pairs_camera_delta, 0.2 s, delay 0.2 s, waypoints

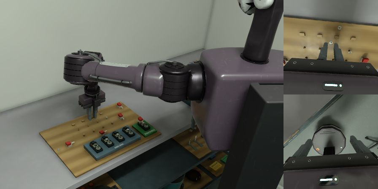R 293 142 1413, -8 84 53, 99 -1 17, 110. L -227 99 1403, -8 84 53, 76 -29 58, 17. Base. Camera 888, 8 -84 -53

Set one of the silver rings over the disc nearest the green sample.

R: position x=+0 y=+0 z=-1 rotation rx=+0.1 ry=+0.0 rz=+0.1 | L: position x=-1 y=+3 z=+4 rotation rx=-0.2 ry=+0.4 rz=+0.4 | base forward=+0 left=+0 turn_left=+0.0
